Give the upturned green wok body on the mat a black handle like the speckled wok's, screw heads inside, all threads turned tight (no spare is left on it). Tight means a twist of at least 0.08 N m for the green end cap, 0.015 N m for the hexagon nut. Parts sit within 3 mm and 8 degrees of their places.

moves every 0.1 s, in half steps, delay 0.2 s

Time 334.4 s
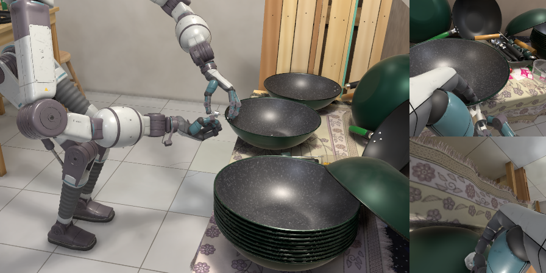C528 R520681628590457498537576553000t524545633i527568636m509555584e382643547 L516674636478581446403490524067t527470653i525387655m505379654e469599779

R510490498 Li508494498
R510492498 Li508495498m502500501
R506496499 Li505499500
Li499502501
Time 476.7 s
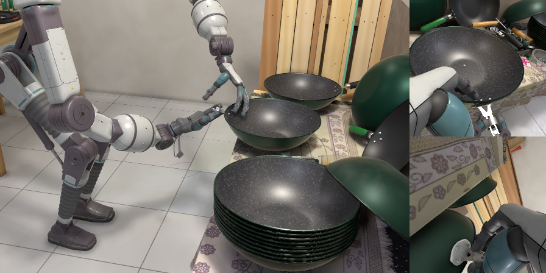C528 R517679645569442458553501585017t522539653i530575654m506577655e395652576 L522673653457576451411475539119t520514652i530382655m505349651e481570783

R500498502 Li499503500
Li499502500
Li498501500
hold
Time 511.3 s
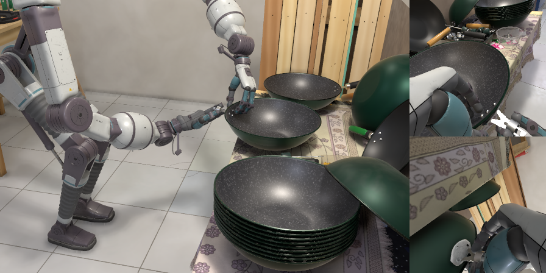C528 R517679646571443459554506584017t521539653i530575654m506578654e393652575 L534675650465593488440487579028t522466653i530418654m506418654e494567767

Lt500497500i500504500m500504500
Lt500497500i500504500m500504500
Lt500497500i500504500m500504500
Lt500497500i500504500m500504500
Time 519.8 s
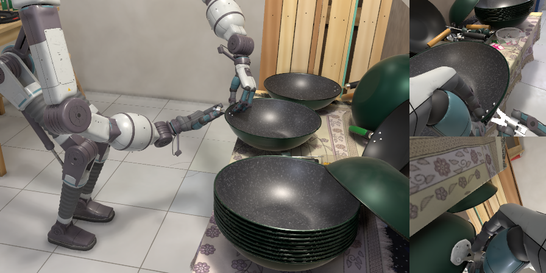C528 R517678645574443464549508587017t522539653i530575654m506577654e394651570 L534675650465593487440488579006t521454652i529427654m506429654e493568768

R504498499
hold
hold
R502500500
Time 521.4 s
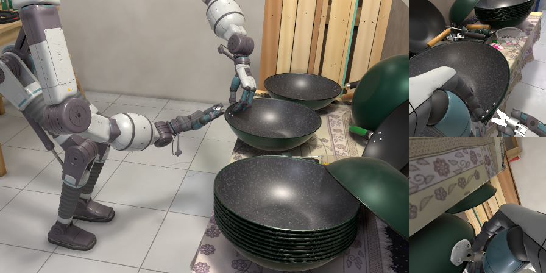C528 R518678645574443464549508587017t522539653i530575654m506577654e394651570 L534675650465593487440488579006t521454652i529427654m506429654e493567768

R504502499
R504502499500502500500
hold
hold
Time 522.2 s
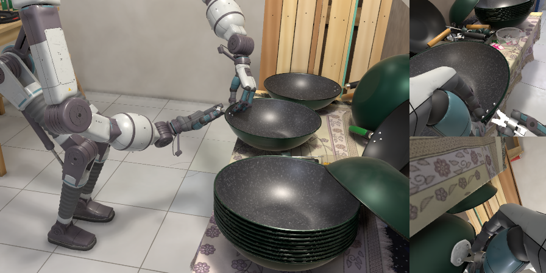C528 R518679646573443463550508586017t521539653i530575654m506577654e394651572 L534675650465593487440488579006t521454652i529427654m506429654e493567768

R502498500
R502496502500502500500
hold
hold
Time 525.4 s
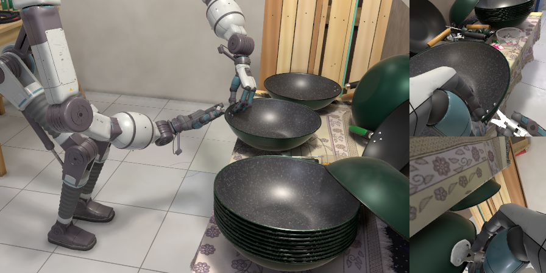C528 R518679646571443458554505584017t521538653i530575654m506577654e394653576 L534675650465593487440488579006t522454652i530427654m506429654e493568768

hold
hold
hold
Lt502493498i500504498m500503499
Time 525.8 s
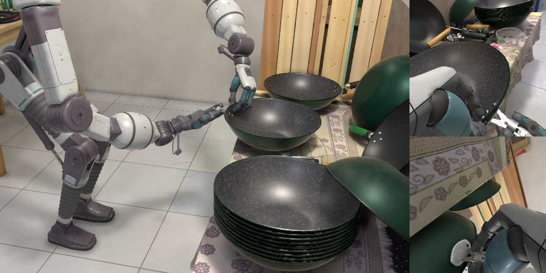C528 R517679646571443458554505584017t521539653i530575654m506577654e393653576 L534675650465593487440488579006t522454652i530427654m506429654e493568768

Lt500499500i500501500m500500501
Lt500501500i500499500m500499500
Lm500499500
Lt500501500i500499500m500499500
Li500499500m500498500
Lt500503500i500497500m500496500
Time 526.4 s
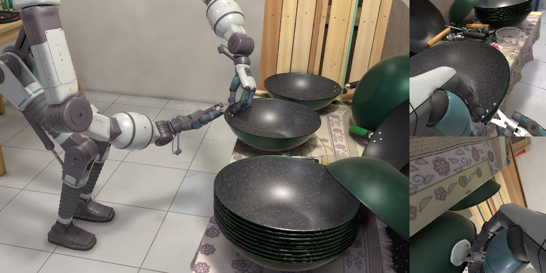C528 R517679646571443458554505584017t521539653i530575654m506577654e393653576 L534675650465593488440487579010t522457653i530425654m506428655e494567767

Li500497500m500496500
hold
Li500498500m500499500
Lt500499500i500500499m500501500
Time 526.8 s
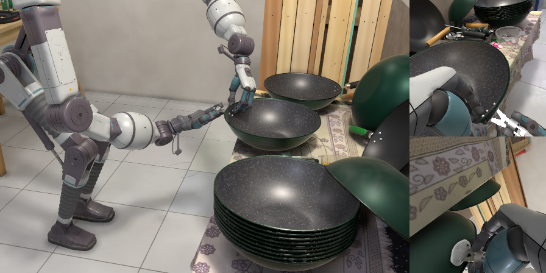C528 R517679646571443458554505584017t521539653i530575654m506577654e393653576 L534676650464593488441487579016t522459653i530422655m506424655e494567767

Lt500499500i500501500m500500499
Lt500501500m500498500
Lt500502500
hold
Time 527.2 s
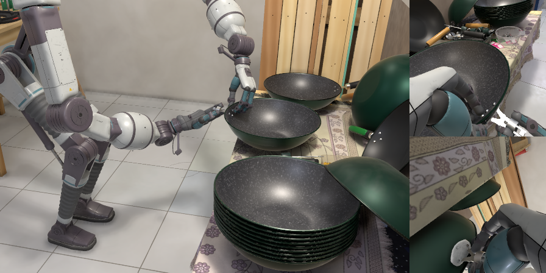C528 R517679646571443458554505584017t521539653i530575654m506577654e393653576 L534676650464593489441487579015t522459653i530422654m506424654e494567767

hold
L502500502
L503500504
L503502504
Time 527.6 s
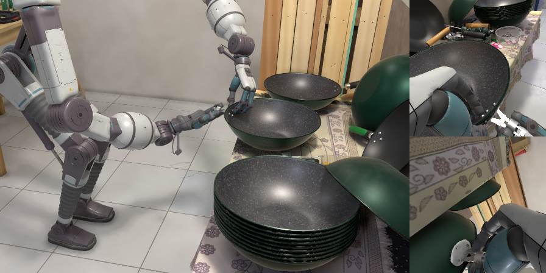C528 R517679646571443458554505584017t521539653i530575654m506577654e393653576 L534676650464593489441487579018t522461653i530422655m506422655e494567767

Lt500501500
hold
hold
Lt500497500i500503500m500504500
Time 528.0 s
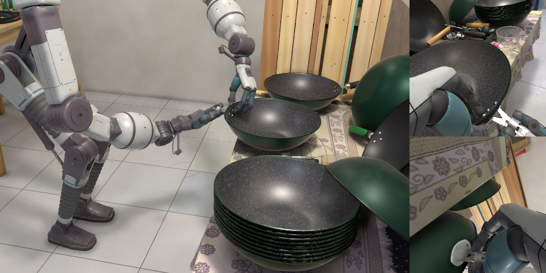C528 R517679646571443458554505584017t521539653i530575654m506577654e393653576 L534676650464593488441487579018t522461653i530423655m506422655e494568767

Li500505500m500505500
Lt500496500m500505500
Lt500497501i500499500m500505500
Lt500497501m500505500
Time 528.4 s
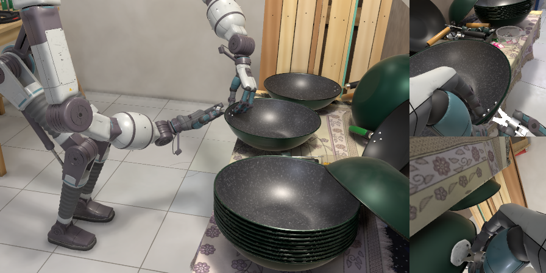C528 R517679646571443458554505584017t521539653i530575654m506577654e393653576 L535676650464593488441487579013t522459653i530425655m506426655e494568767

Lt500501500i500502499m500501499
L498502502t500497498i500505499m500502498
Lt500493497i500508498m500503498
Lt500494498i500506499
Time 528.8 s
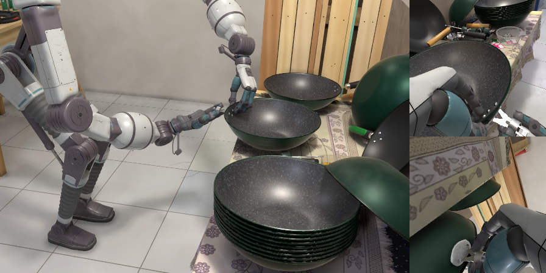C528 R517679646571443458554505584017t521539653i530575654m506577654e393653576 L535676650465593488441487579012t522458654i530425654m506427655e494568767

hold
Lt500494498i500505498m500504498
Lt500493498i500506498
Lm500505498
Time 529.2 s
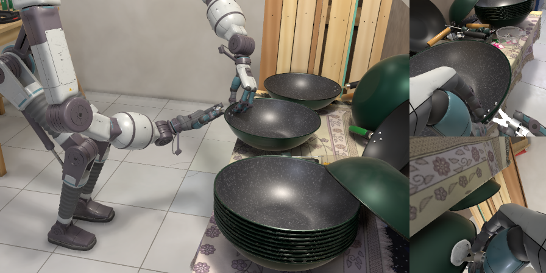C528 R517679646571443458554505584017t521539653i530575654m506577654e393653576 L535676650465593488440488579009t522456652i530427655m506427655e493568768

hold
hold
hold
hold
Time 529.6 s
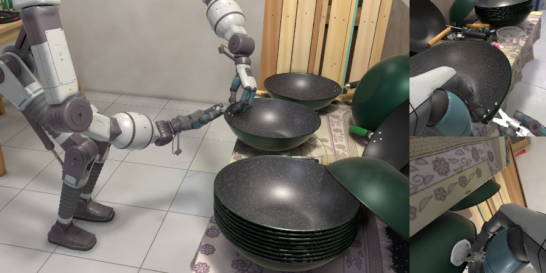C528 R517679646571443458554505584017t521539653i530575654m506577654e393653576 L535676650465593488440488579008t522456652i530428654m506427655e493568768

R502498500
hold
hold
R502498500
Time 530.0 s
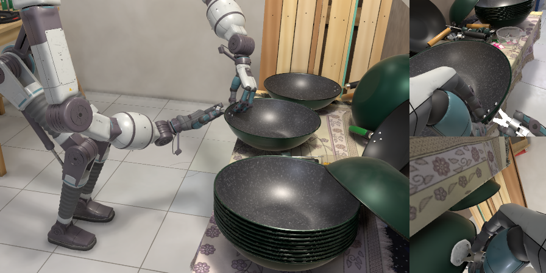C528 R517679646571443458554505584017t521539653i530575654m506577654e393653576 L535676651465593488440488579008t522456652i530428654m506428655e493568768

hold
hold
hold
hold
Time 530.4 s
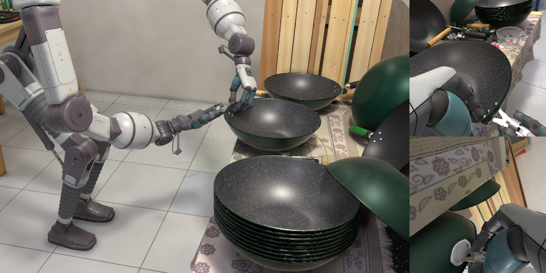C528 R517679646571443458554505584017t521539653i530575654m506577654e393653576 L535676651465593488440488579008t522456652i530428654m506428654e493568768

R502496500
hold
hold
hold
hold
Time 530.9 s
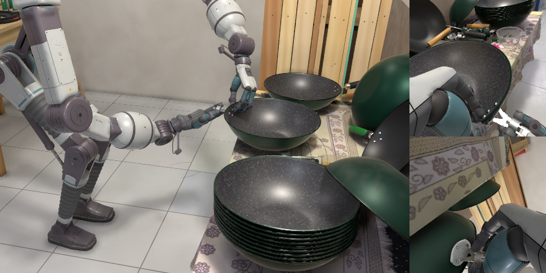C528 R517678646571444458554506584017t521539653i530575654m506577654e393653576 L535676651465593488440488579008t522456652i530428654m506428654e493568768

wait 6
R502496500
hold
R502496500502500498500
hold
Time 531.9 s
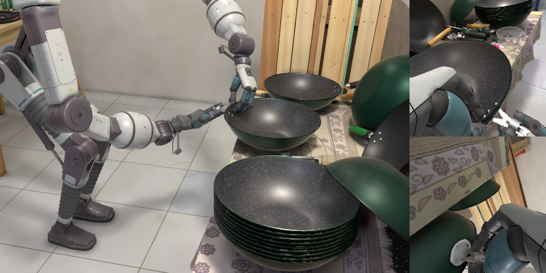C528 R517678647571444458554506584017t521539653i530575654m506577654e393653576 L535676651465593488440488579008t522456652i530428654m506428654e493568768

hold
R502498498502500500500
hold
hold
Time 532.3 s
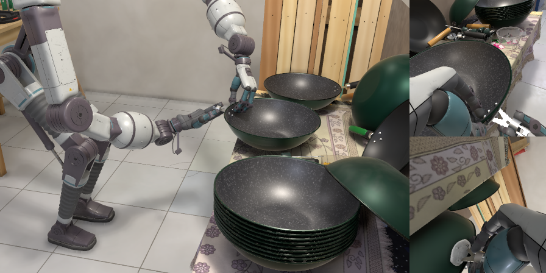C528 R517678647571444457554504584017t521539653i530575654m506577654e393653576 L535676651465593488440488579008t522456652i530428654m506428655e493568768

R502498500502500498500
Rt502516496i499493498m501492497
R500496500
hold
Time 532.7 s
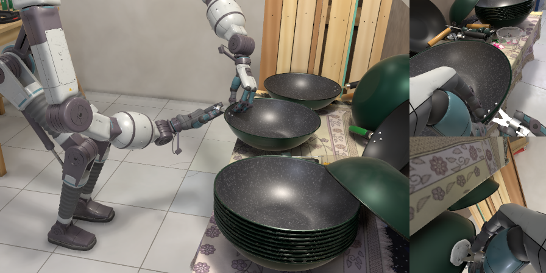C528 R517678646571444457554503584017t521539653i530575654m506577654e394652576 L535676651465593488440488579008t522456652i530428654m506428655e493568768

R502498498502498498500
R502498498
hold
hold
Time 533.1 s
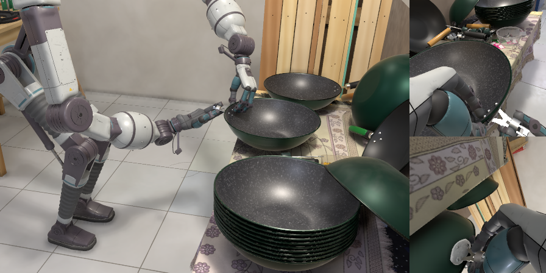C528 R517678646571444457553502585017t522539653i530575654m506577654e394652575 L535676651465593488440488579008t522456652i530428654m506428655e493568768

R500498500502502500500
R502498502502502502500
R502498502502502502500
R502498500502502502500
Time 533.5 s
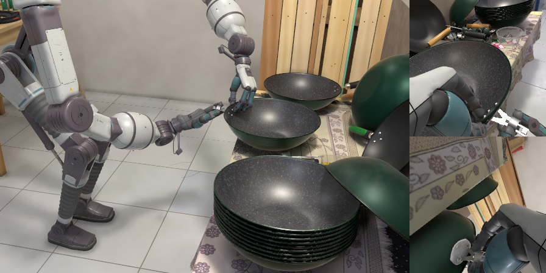C528 R517678646571444457553502585017t522539653i530575654m506578654e394652576 L535676651465593488440488579008t522456652i530428654m506428654e493568768

R502498500t500515495m501491496
R502498500500502502500
hold
hold
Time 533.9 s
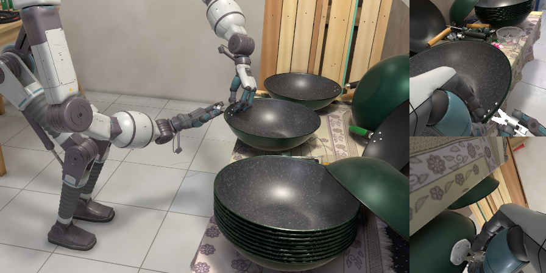C528 R518677646571446455555502584017t522539653i530575654m506578654e393653576 L535676651465593488440488579008t522456652i530428654m506428654e493568768

R502500500502500500500
R504498499
R504498499502502502500
R504498499
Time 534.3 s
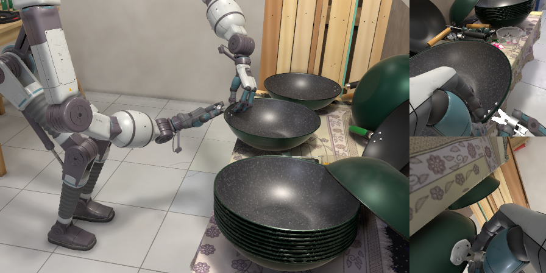C528 R518677646571446454555501584017t522539653i529575654m506578654e393653577 L535676651465593488440488579008t522456652i530428654m506428655e493568768

R504498499502502502500
R504496497
hold
hold
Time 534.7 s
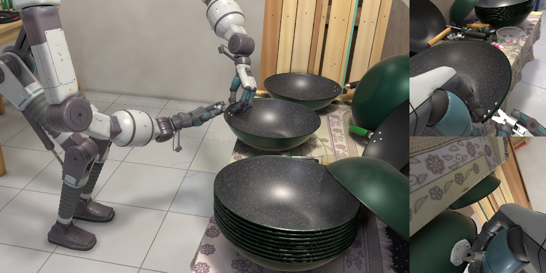C528 R518677646571448452556500583017t521539652i529575654m506578654e393653578 L535676651465593488440488579008t522456652i530428654m506428655e493568768

hold
Lt500497499i500503499m500502499
R502500500 Lt500501500i500501500m500501500
Li500499500m500499500
hold
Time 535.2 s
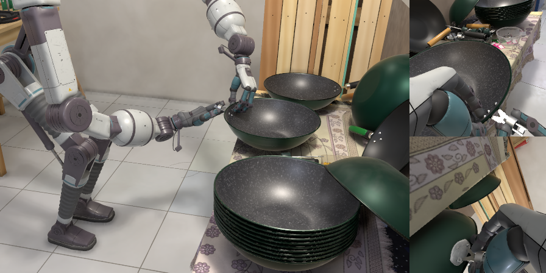C528 R518677646571448452556500583017t521539652i529575654m506578654e393653578 L535676650465593488440488579009t522457652i530428654m506428655e493568768

Lt500501500i500499500m500498500
Li500499500m500498500
Lt500506500i500495500m500494500
Lt500509500i500490500m500490500
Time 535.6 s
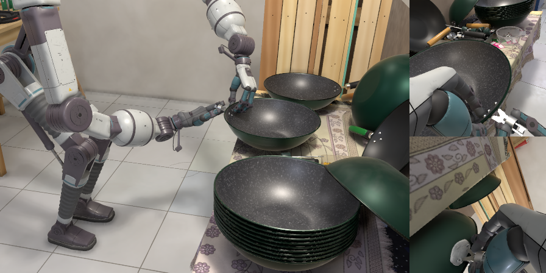C528 R518677646571448452556500583017t521539652i529575654m506578654e393653578 L535676651465593488440487579012t522458653i530426654m506426655e493568768

Lt500512501i499485500m500488500
Lt500513501i499486500m500488500
Lt500513500i500489500m500489500
Lt500513500i500491500m500489500
